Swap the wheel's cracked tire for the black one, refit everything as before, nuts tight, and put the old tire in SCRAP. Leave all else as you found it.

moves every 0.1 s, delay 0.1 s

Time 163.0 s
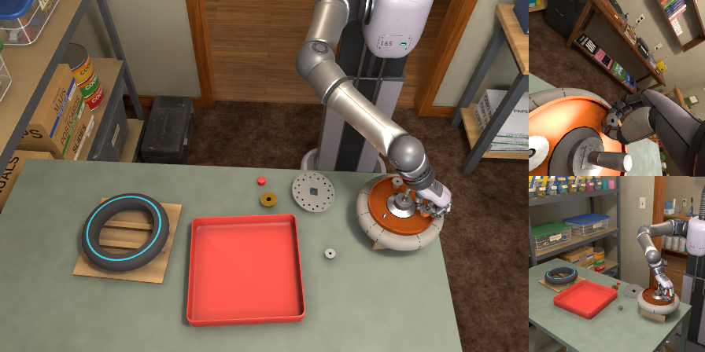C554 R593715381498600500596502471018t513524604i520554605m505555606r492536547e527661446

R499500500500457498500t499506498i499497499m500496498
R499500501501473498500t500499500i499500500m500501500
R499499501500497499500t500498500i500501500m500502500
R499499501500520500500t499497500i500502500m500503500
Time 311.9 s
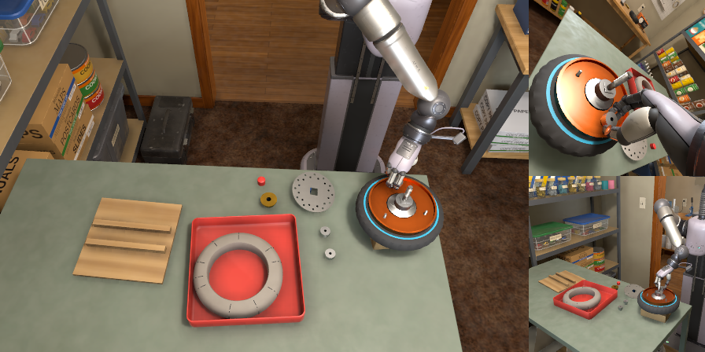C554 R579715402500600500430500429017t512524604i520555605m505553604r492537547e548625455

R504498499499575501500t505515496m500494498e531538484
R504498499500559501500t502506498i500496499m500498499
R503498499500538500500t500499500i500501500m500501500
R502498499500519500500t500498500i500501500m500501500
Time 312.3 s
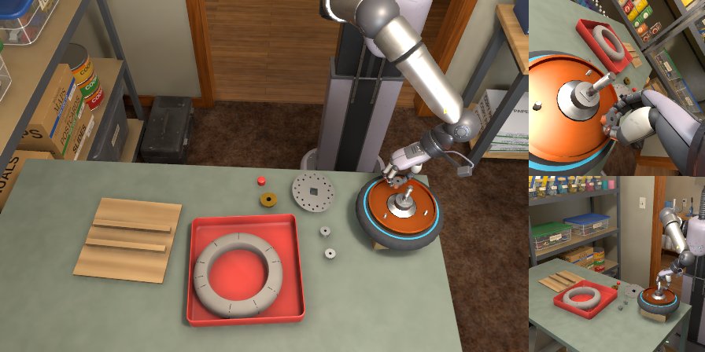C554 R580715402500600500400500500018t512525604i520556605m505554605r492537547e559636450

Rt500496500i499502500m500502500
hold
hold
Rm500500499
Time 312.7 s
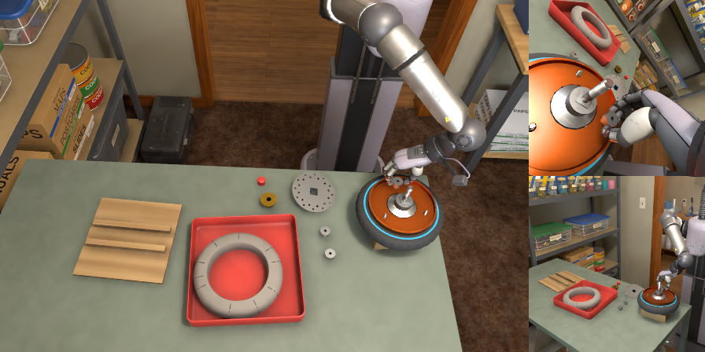C554 R580714401500600501401500517024t512522604i520559605m505558605r492537547e560639449

hold
Ri500500499
hold
R500499501
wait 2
R500499501499477500500i500499500
R500499501500454500500e485473510
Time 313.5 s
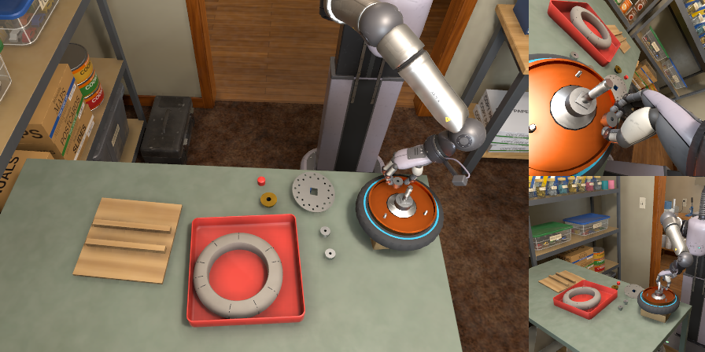C554 R580714401500600500401500516025t511521603i519560604m505558604r492537547e560638449

R499499502500435500500
R500499502500427500500e468465516
R500499502500425500500
R501499503500424500500t501499501i500500501m500501501r500498504e456474517
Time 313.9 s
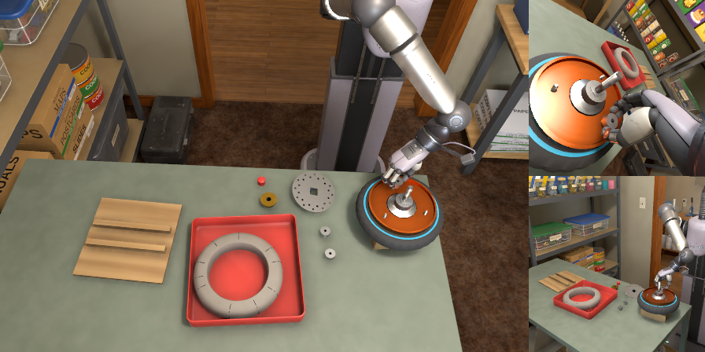C554 R580714401500600500412500452025t512521603i519559604m505558604r492537547e554629453

R501499503500424500500r500499504
R501499503500424500500r500499504e447489515
R501499503500424500500t500499500r500499504
R501500503500426500500i501501500
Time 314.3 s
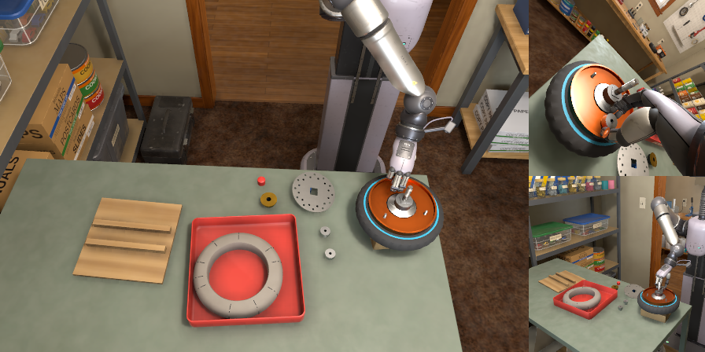C554 R580714401500600500476500403026t512520604i519559605m505559605r492535551e540622458

R501499502500438500500m500501500r500499503
R501499501500453500500
R501499501500465500500r500500502
R501499500499471500500r500500501e493502501
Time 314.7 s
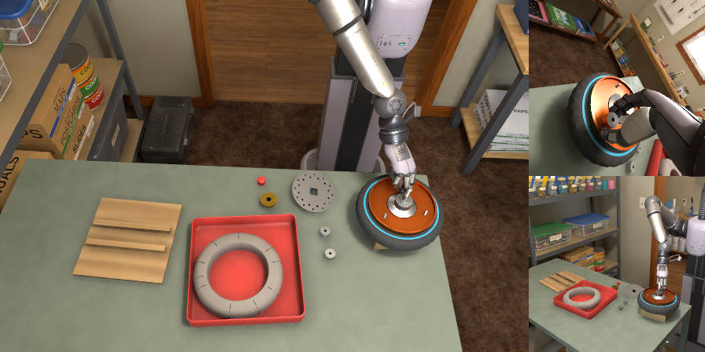C554 R580714402500600501540501408028t512519604i520560605m505560605r492534555e529621461

R502499499499472500500
R501499499499472500500
R500499499499469500500
R499499500500463500500
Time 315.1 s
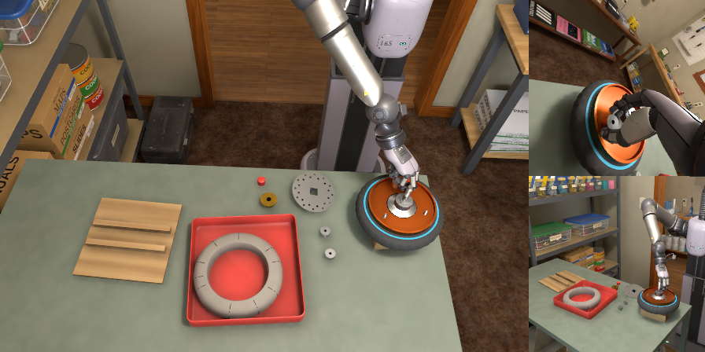C554 R580714401500600500566501425028t512519604i520560605m505560605r492534555e523625460

R499499501500456500500
R499499501500447500500
R499499500500438500500
R500499500500431499500
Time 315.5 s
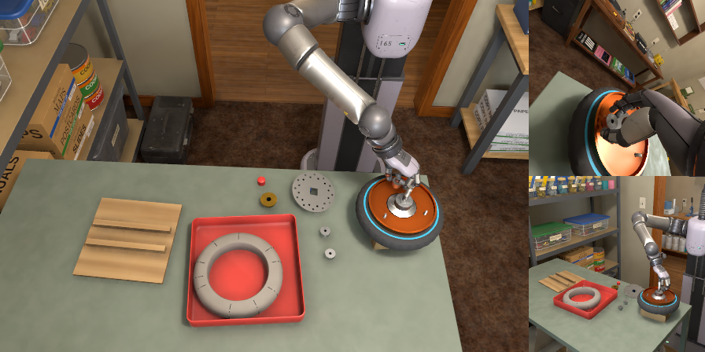C554 R580714401498600501593502463028t512519604i520560605m505560605r492534555e509645458

R501499501500426498500
R503499502500438498500
R503498502500460498500e532499484
R502498502500480499500e523482492
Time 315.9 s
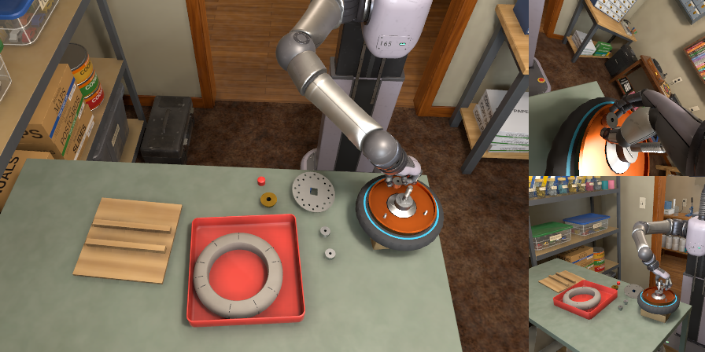C554 R580715401499600500594501534028t512519604i520560605m505560605r492534555e516658451

Re518471497
Re518468499
Re519469500
Re521470501
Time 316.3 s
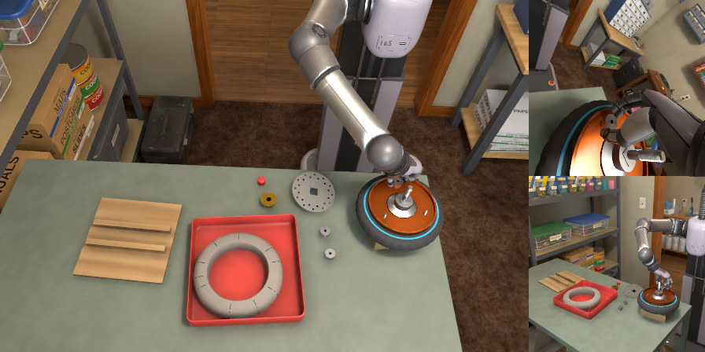C554 R580714401500600500590500544028t512519604i520560605m505560605r492534555e523651449

Re523472501
Re525473502
Re527475502
Re529478502
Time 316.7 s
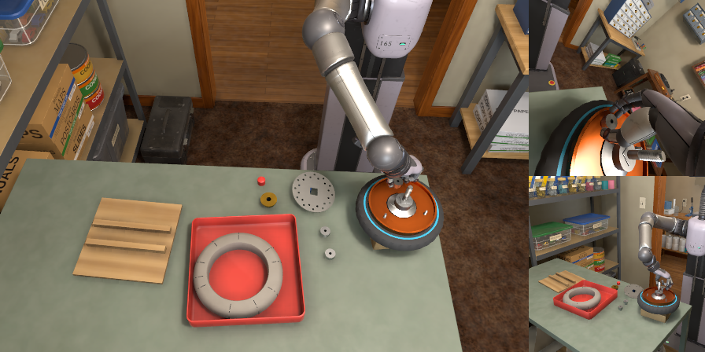C554 R580714401500600500590500544028t512519604i520560605m505560605r492534555e530642449

Re532481502
Re534483503
Re535486503
R500499500500495500500t500504500i500494500m500495500e535493502
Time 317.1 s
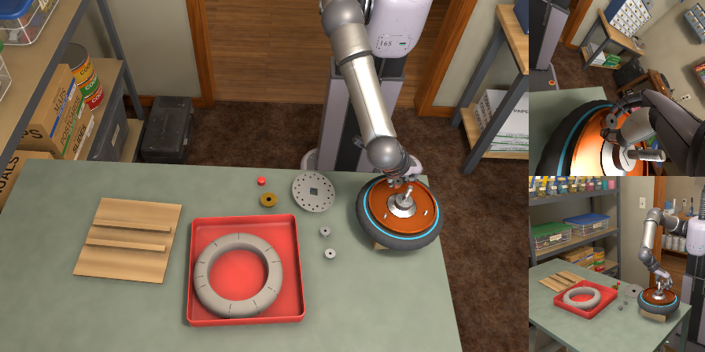C554 R580714401500600500590500544028t512519604i520560605m505560605r492534555e540636450

R501499500500475500500e533512494
R501499500500458500500t500504500i500494500m500495500
R502499500500459500500t500501500m500496500
R501500501500478500500t501507499i499496499m500497499r500500499
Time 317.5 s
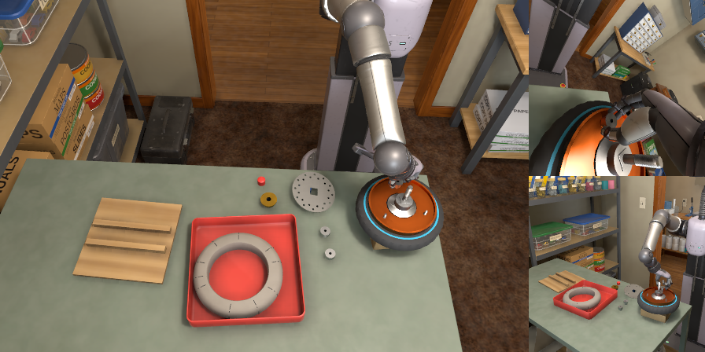C554 R580714401500600500575500566021t512522604i521555606m505555605r492534555e550637448

R500500501500512500500t501514496i498493497m500495497r500500497
R500500502500542500500t502519493i498490496m500493496e485470513
R500499502500563500500t501519494m500494497
R500498502500572500500t502519494i498489497m500493498r500500498
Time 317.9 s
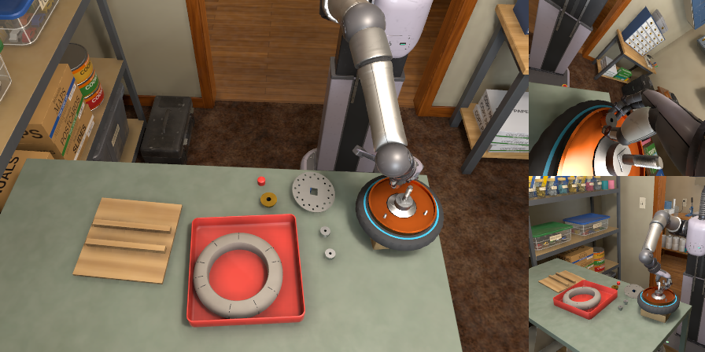C554 R580715401500600500582500557017t512524604i520554605m505553604r492534553e551638448

R501498502500576500500r500500498e486453529
R501498502500576500500t504519494r500500498
R501499502500573500500
R500499502500568500500m499493497r500500498
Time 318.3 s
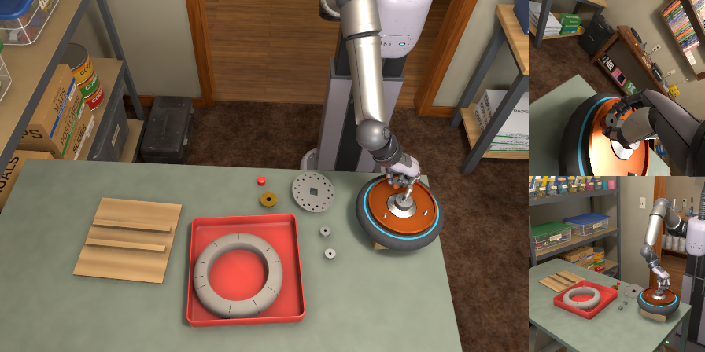C554 R580714401500600500598500479017t511523604i520553605m506553605r492534550e546623456

R500499502500560500500
R501499502500552500500
R501499502500548501500i499490497r500501498e475499504
R501499503500548501500e471507498
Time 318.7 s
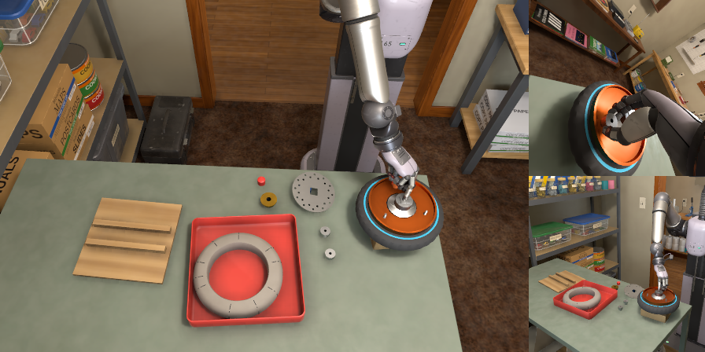C554 R580714401500600500565500424017t511523604i520553605m505553605r492534549e542616462

R501499503501556501500
R502499502500565500500
R503499501499572500500t505518494r500501499
R503499501499575500500
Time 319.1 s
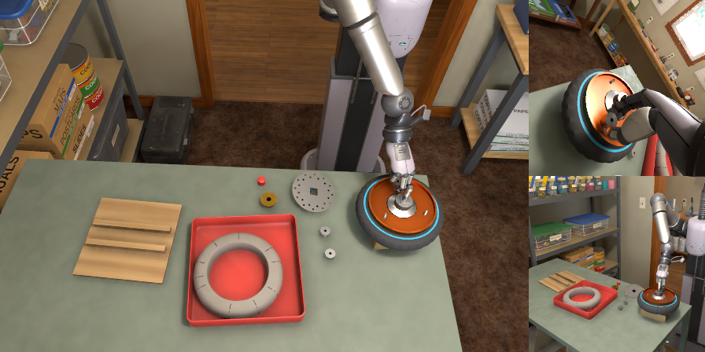C554 R579714401500600501508501400017t511524604i521554606m505554605r492535547e537618462

R503499501499576500500
R503499501499576500500
R503499501499576501500
R503499501500576500500
